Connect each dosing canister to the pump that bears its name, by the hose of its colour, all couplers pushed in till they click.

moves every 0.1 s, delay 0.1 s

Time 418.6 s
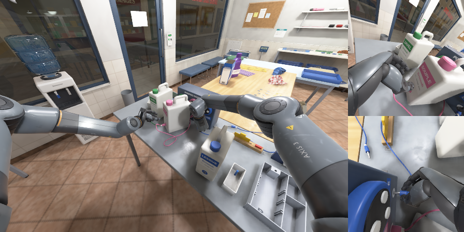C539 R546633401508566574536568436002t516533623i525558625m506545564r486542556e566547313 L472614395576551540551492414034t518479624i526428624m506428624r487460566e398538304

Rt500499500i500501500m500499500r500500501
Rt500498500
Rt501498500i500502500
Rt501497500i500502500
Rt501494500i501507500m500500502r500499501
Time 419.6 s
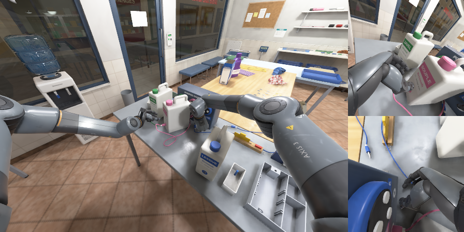C539 R546633401508566574536568436017t516523623i526569625m506544571r487541564e566548313 L472614395576551540551492414034t518479624i526428624m506428624r487460566e398538304

R500498499500500499500m500500503
R501493497502501497500r500500501
R501488494504503493500
R499487492505505490500 L501499500
R496489492507506487500
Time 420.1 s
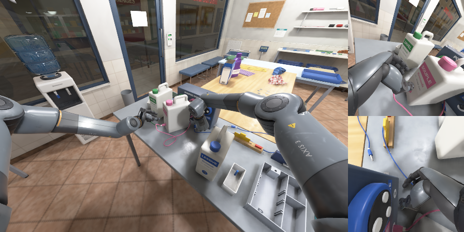C539 R546630400513564576538568437018t516522623i526570625m506544575r487540567e565544313 L471614395576551540551492414034t518479624i526428624m506428624r487460566e398538303

R493493493508506486500 L500500500
R492496495507506486500e468499502
R494497496506505488500e472503502
R495497498505504491500
R498499498
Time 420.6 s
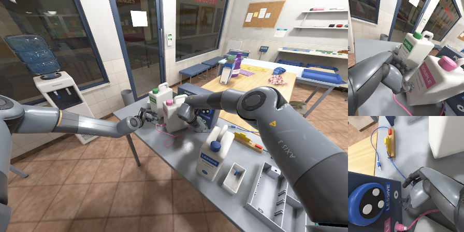C539 R544626396535548581548565441018t516522623i526570625m506544575r487540567e553541314 L472614395576551540551492414034t518479624i526428624m506428624r487460566e398538304

R500500499501501499500
hold
hold
R499502499497495498500t501502500i500498500
R498504499494489496500t501503500i500496499
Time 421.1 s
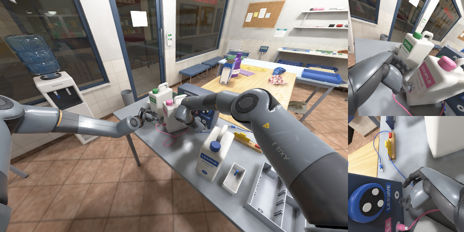C539 R543625396539544581549565442018t516522623i526570625m506544575r487540567e550543314 L472614395576551540551492414034t518479624i526428624m506428624r487460566e398538304

R497505499492485494500t502516497i499485496m500500498r500500498e506500500
R496507499490481493500t500501500i500499500m500499500r500500501e508500500
R495508499488478492500t501511497i499490497m500500498r500500499e507497499
R495509499487476491500t499493502i500507502m500500501r500500501
R495509499487476491500
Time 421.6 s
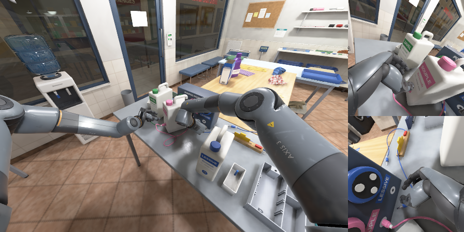C539 R541629396519555582573548451006t517531622i525562623m506543574r487540566e552542314 L472614395576551540551492414034t518479624i526428624m506428624r487460566e398538304

R494508499487476492500
R495507500489479492500
R496506500491482493500
R496505500493486495500
R498503500495490497500
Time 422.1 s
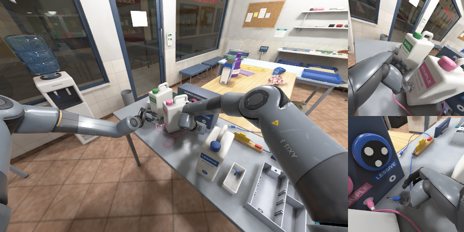C539 R537634395495572570595526480014t516525624i525567625m506544575r487540567e555540314 L472614395576551540551492414034t518479624i526428624m506428624r487460566e398538304

R499502500497495498500
R500500500499498499500
hold
hold
R499504507499501500500
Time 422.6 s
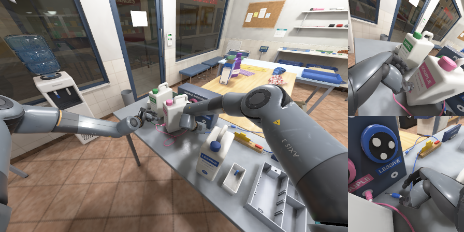C539 R537635395492574566597522487014t516525624i525567625m506544575r487540567e555540314 L472614395576551540551492414034t518479624i526428624m506428624r487460566e398538304

R498508514499502499500
R498512514499502499500
R498514512499501499500
R499513507
R500509503
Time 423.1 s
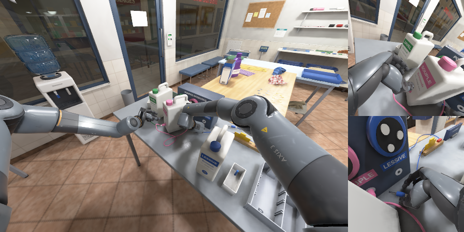C539 R536640401495576565596521484014t516525624i525567625m506544575r487540567e551549314 L472614395576551540551492414034t518479624i526428624m506428624r487460566e398538303

R500504501
R500501500
hold
hold
hold
R500501501
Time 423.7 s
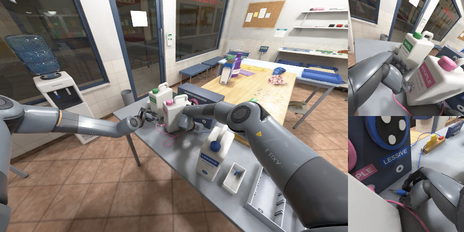C539 R536642402495576565596521484014t516525624i525567625m506544575r487540567e550552314 L472614395576551540551492414034t518479624i526428624m506428624r487460566e398538304

R500502501
R500502501
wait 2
Ri500501501
Rt500504500i500499501
Rt500506500i499497501
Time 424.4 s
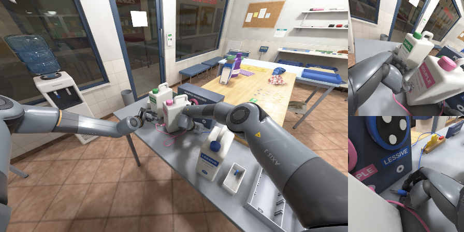C539 R536643403495576565597521484014t516525624i525567625m506544575r487540567e550553315 L472614395576551540551492414034t518479624i526428624m506428624r487460566e398538304

R500502500t500506500i499495500
Rt500505500i499493500
Rt500505500i499493500
Rt500505500i499494500
Rt501503499i500496498
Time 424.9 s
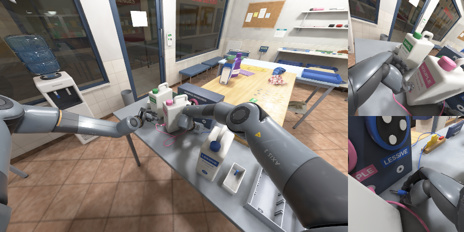C539 R536642403495576565597521484003t516532624i525560626m506544575r487540567e550553315 L472614395576551540551492414034t518479624i526428624m506428624r487460566e398538304

Rt501507497i499492496m500500498r500500498
Rt502512496i499487495m500500497r500500497
Rt502513495i499487495m500500497
Rt502513496m500500497r500500497
R500498499m500500497r500500497
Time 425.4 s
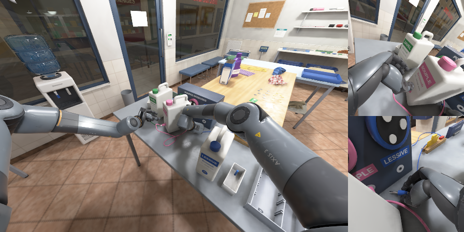C539 R536643403495576565596521484001t516533623i525558625m506544572r487540564e550553314 L472614395576551540551492414034t518479624i526428624m506428624r487460566e398538304

R500496499m500500497r500500497
R502493499t503510497i499490496m500500497r500500497
R504490498t503506499i499494498m500500497r500500497
R506488497t504505499i500495498m500500497r500501498
R506488496m500501498
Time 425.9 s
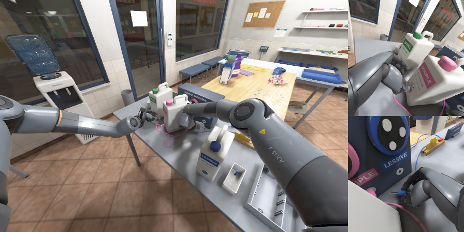C539 R537639401495576565596521484002t516532623i525559625m506544566r487541559e552548314 L472614395576551540551492414034t518479624i526428624m506428624r487460566e398538304

R506489496r500502499
R505492497t502506499r500501500
hold
hold
hold
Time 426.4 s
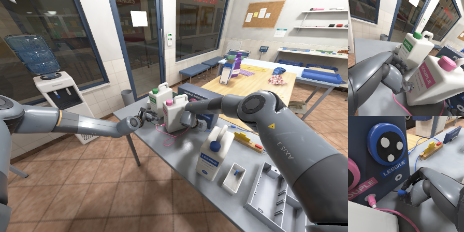C539 R539635400495576565596521484003t517532624i525559625m506545565r487542558e555544314 L472614395576551540551492414034t518479624i526428624m506428624r487460566e398538304

hold
R503499494502506504500
R506498489503511508500
R507498488504513510500
R507498487504514511500
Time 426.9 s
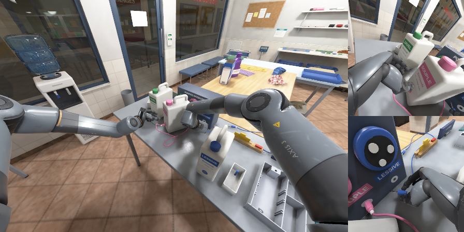C539 R541635397496573568592529474003t517532624i525559625m506545565r487542558e557543314 L472614395576551540551492414034t518479624i526428624m506428624r487460566e398538304

R507498486504515511500
R507498487504515511500
R506498488504514511500
R505498490504514511500
R500498496504515511500
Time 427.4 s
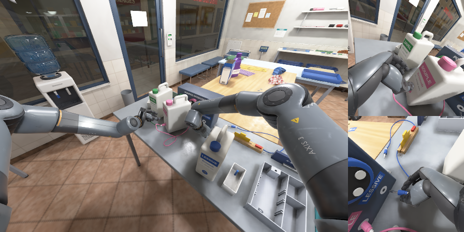C539 R544634390501567574574550455003t517532624i525559625m506545565r487542558e565539313 L472614395576551540551492414034t518479624i526428624m506428624r487460566e398538304

R495499502503514510500
R492499506503514510500
R491499509504513510500
R494499511503509507500
R498499511501505504500
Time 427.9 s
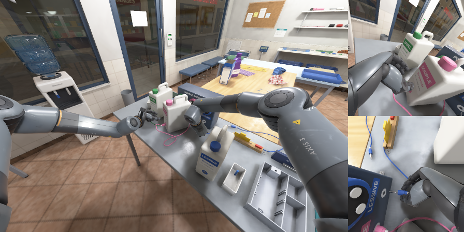C539 R542633393508562578549565443003t517532624i525559625m506545565r487542558e566541313 L472614395576551540551492414034t518479624i526428624m506428624r487460566e398538303

R500500507501502502500
R500500503
hold
R500499500500500500500t501506498i500495499
hold
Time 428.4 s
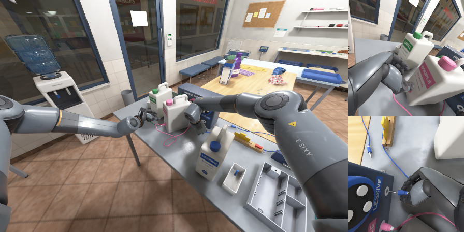C539 R542633396509562578546567442003t517532624i525559625m506545565r487542558e565544313 L472614395576551540551492414034t518479624i526428624m506428624r487460566e398538304

hold
hold
hold
R501499501500503500500
R502499502500504500500
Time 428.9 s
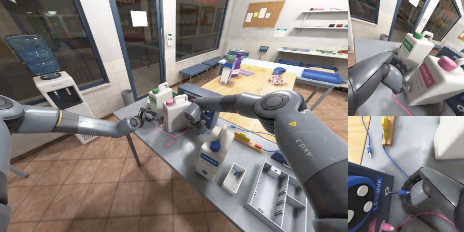C539 R542633396510562578544567441002t516533623i525560625m506545565r487542558e565544313 L472614395576551540551492414034t518479624i526428624m506428624r487460566e398538304

R502500504500503500500
R503500504
R504500504
R504500503
R503500503
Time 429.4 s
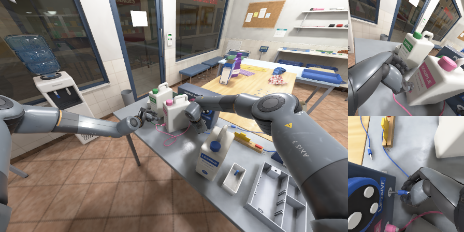C539 R544633398512562578543567440002t516533623i525560625m506545565r487542558e564545313 L472614395576551540551492414034t518479624i526428624m506428624r487460566e398538304

R503499503
R502499502
R502500502t501504499i499493498
hold
hold
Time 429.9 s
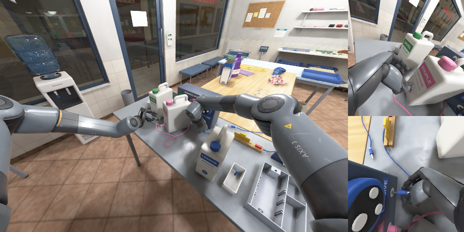C539 R545633399512562578543567440002t516533623i525560625m506545565r487542558e564546313 L472614395576551540551492414034t518479624i526428624m506428624r487460566e398538304

Rt502505499
hold
Rt502507498i499492497
R500499501503503498500t502509498i499491497m500500499r500500499
R499500501506507495500t503510497i499490496
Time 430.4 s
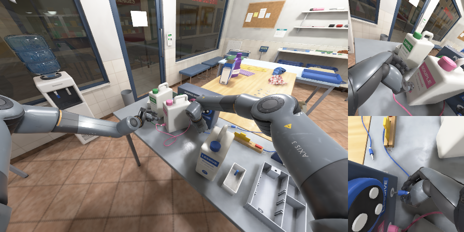C539 R545633399515560578542568440002t516533623i525559625m506545565r487542558e563546314 L472614395576551540551492414034t518479624i526428624m506428624r487460566e398538304

R498501502507508494500t503511497i499489496r500501498
R499501502506508494500t503512497i499487495m500500499
R499501501506509494500
R499501500506508494500
R500501501504505496500t503512496
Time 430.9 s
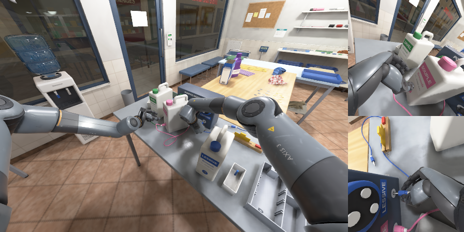C539 R544633400532550581541570441001t515534623i525559625m506545564r486543556e556548314 L472614395576551540551492414034t518479624i526428624m506428624r487460566e398538304

hold
Rt503511497
R501499500t503512497i499486495
hold
Rt506503501i500494498
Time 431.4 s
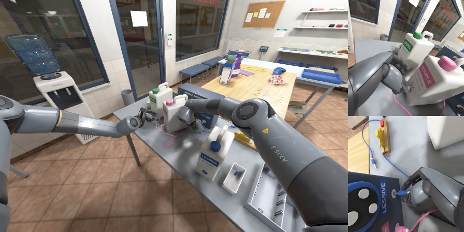C539 R544633400535547581541570442001t514534623i525559625m506545564r486543556e553550315 L472614395576551540551492414034t518479624i526428624m506428624r487460566e398538304

Rt505501502
Rt506501502
Rt506505500
Rt507510498
Rt506507498
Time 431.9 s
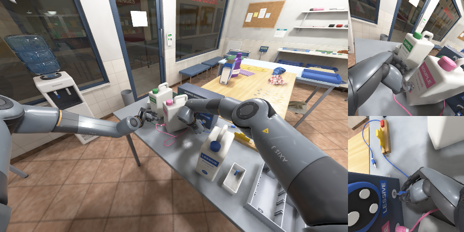C539 R544632400535547581541570442003t521532626i524558624m506545564r486543556e553550315 L472614395576551540551492414034t518479624i526428624m506428624r487460566e398538304

Rt505505498
hold
hold
Rt495502499
Ri500496498 L499500500
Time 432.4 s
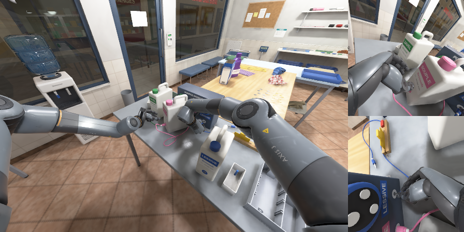C539 R544632400535547581541570442000t527536624i524556624m506545564r486543556e553550315 L472614395576551540551492414034t518479624i526428624m506428624r487460566e398538304

Rt495502499i500495498
R498501500500499500500t495503499
Ri500496499 L500500500
Rt494496500i501507502m500499509r500498509
R499501501t493489499i501515502m500499511r500498510
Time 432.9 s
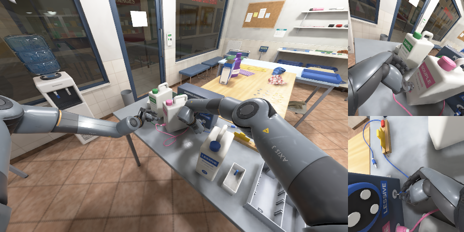C539 R544632400535546581541570442000t522535624i524555623m506545564r486543557e553550315 L472614395576551540551492414034t518479624i526428624m506428624r487460566e398538304

R500501501t493487499i501516501m500500509r500499510
R502500501t497491499i501510500m500500505r500499505
R503499500t501498500i500501500m500500502r500499501
R503499500i500497500
R502499500
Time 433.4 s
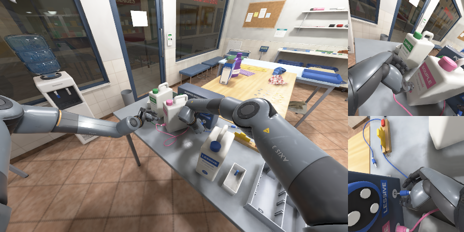C539 R545632400535547581541570442016t516524623i525569625m506544575r487540567e553550315 L472614395576551540551492414034t518479624i526428624m506428624r487460566e398538303

Rt501501500 L501500500
Rm500500499
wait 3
R501500500
Rr500501499
R501500500
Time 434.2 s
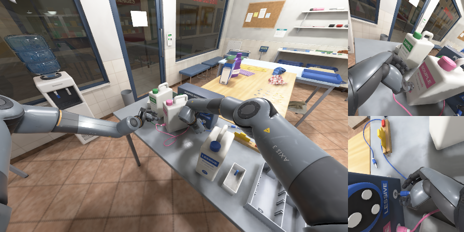C539 R545632400535547581541570442014t517525623i525567625m506544575r487541566e554549314 L472614395576551540551492414034t518479624i526428624m506428624r487460566e398538304

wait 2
R502497499
R504495497
R506493496r500499501
R506493495
R506493496e504488499
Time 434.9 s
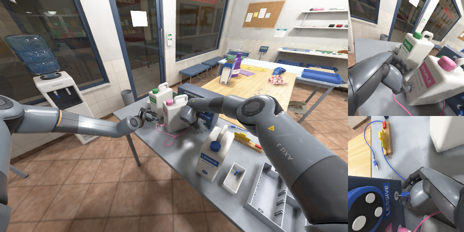C539 R547631399535547581541570442014t517525623i525567625m506544575r487541566e556547314 L472614395576551540551492414034t518479624i526428624m506428624r487460566e398538304

R505494496
hold
hold
R500500500
hold
hold
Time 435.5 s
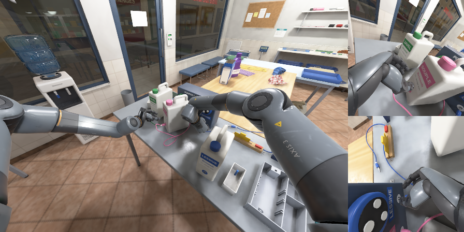C539 R549628397535547581541570442014t517525623i525567625m506544575r487540567e557542314 L472614395576551540551492414034t518479624i526428624m506428624r487460566e398538303

hold
hold
R499500500
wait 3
Rm500497504
Rm500503509
Rm500504510
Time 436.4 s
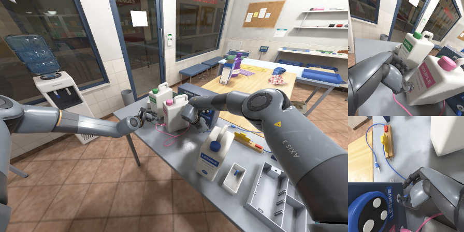C539 R548628397535547581541570442013t517525623i525567625m506542577r487540567e557543314 L472614395576551540551492414034t518479624i526428624m506428624r487460566e398538304

Rm500505510
Rm500506510
Rm500507510
Rm500508510
Rm500508509
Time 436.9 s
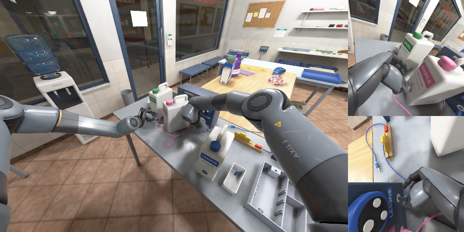C539 R548628397535547581541570442018t517525623i525567625m506552594r487540567e557543314 L472614395576551540551492414034t518479624i526428624m506428624r487460566e398538304

Rm500506507
Rm500504506
Rm500502505
Rm500502505
Rt499497500i500505500m500492501
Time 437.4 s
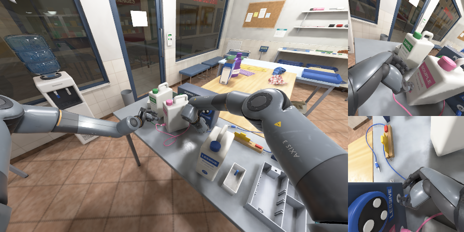C539 R548628397535547581541570442022t517525623i525567625m506560606r487540567e557543314 L472614395576551540551492414034t518479624i526428624m506428624r487460566e398538304

Rm500501505
Rm500504505
Rm500508507
Rm500506505
Rm500504505
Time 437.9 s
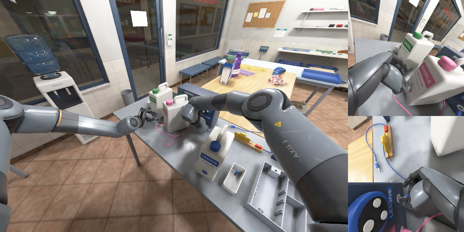C539 R548628397535547581541570442028t516522623i526572625m506562613r487540567e557543314 L472614395576551540551492414034t518479624i526428624m506428624r487460566e398538304

Rm500504505
Rm500503504
Rm500504504
Rm500504504
Rm500504504
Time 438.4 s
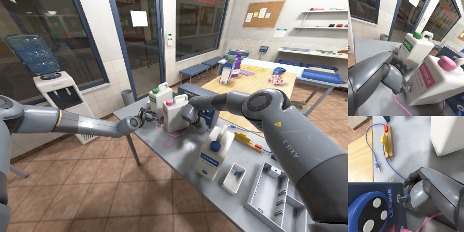C539 R548628397535547581541570442032t516522623i526572625m506569620r487540567e557543314 L472614395576551540551492414034t518479624i526428624m506428624r487460566e398538304

Rm500504503
Rm500502502
R500500499500500499500
R497501495499498496500
R494503491497495493500
R493506492496494493500
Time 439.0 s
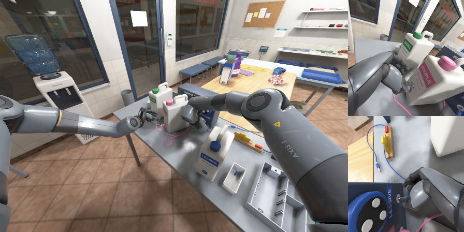C539 R548628397535546581544569442034t516522623i526572625m506573624r487540567e556543314 L472614395576551540551492414034t518479624i526428624m506428624r487460566e398538303

R492507495497495494500
R493508501499498496500
R494510506
R496510508
R497508508
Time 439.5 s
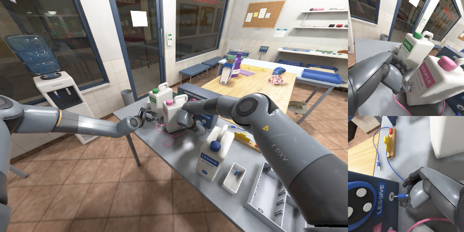C539 R544633396534547582554562442034t516522623i526572625m506573624r487540567e550548314 L472614395576551540551492414034t518479624i526428624m506428624r487460566e398538304

R498504505
hold
hold
hold
Rt501506501i499493500m500493500
Rt503516501i499488499m500488499
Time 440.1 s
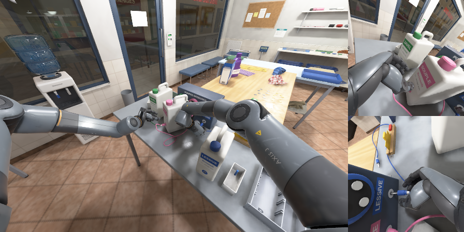C539 R543634398534547582553562442034t516522623i526572625m506573624r487540567e549551314 L472614395576551540551492414034t518479624i526428624m506428624r487460566e398538304

Ri499488498m500488498
Ri499487497m500487497
Rt501505499i499488497m500487496
Rt501508498i499489497m500487495
Rt502514495i499489496m500486494
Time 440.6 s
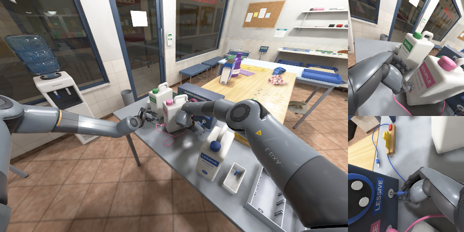C539 R543634398534547582553562443008t518533625i524556623m506559623r487540567e549550314 L472614395576551540551492414034t518479624i526428624m506428624r487460566e398538304

Rt503518494i499488495m500486492
Rt503522493i499488495m500485491
Rt504528491i499487495m500485490
Rt505533488i499486493m500485490
R501501500499500500500
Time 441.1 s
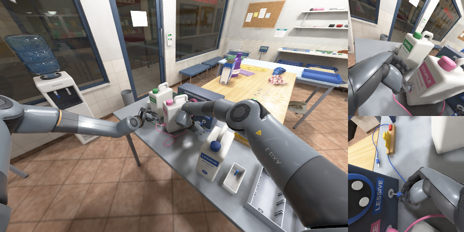C539 R543634398534546582554562443004t520530625i524550622m506553621r487540567e549550315 L472614395576551540551492414034t518479624i526428624m506428624r487460566e398538304

R501501500
hold
hold
R502500500
R503498499
R504498500
